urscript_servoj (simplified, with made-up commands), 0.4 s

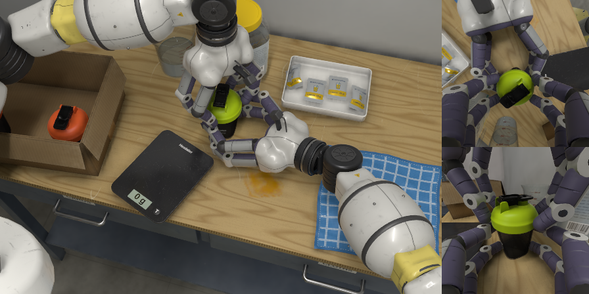R joints 103 19 -117 80 19 34 165, 780 184 46, -2 97 -26, 100 2 1, 78, tips 30 -53 234, 29 50 233, -29 46 233, -29 -47 234. L joints 108 25 -87 77 -77 103 -139, 779 192 120, 0 0 -100, -98 22 0, 78, tips 30 51 234, 29 -52 234, -29 -51 234, -29 51 234. Torso joints 445. Camera 238 -281 1100, 38 34 -86, 62 -78 -3
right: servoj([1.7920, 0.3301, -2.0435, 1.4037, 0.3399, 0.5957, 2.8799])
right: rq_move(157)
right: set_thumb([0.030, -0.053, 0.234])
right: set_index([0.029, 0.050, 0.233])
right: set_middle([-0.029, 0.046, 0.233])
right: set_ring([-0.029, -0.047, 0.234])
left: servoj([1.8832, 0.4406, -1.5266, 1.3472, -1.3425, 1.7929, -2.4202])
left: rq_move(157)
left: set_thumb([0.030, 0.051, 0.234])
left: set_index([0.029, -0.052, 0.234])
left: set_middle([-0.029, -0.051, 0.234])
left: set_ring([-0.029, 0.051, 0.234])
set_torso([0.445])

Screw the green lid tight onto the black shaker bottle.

right: servoj([1.7820, 0.3167, -2.0448, 1.3623, 0.3321, 0.6608, 2.8802])
right: rq_move(176)
right: set_thumb([0.030, -0.029, 0.228])
right: set_index([0.029, 0.019, 0.226])
right: set_middle([-0.029, 0.015, 0.225])
right: set_ring([-0.029, -0.012, 0.223])
left: servoj([1.8834, 0.4428, -1.5284, 1.3516, -1.3419, 1.7912, -2.3762])
left: rq_move(151)
left: set_thumb([0.030, 0.055, 0.234])
left: set_index([0.029, -0.056, 0.234])
left: set_middle([-0.029, -0.054, 0.234])
left: set_ring([-0.029, 0.054, 0.234])
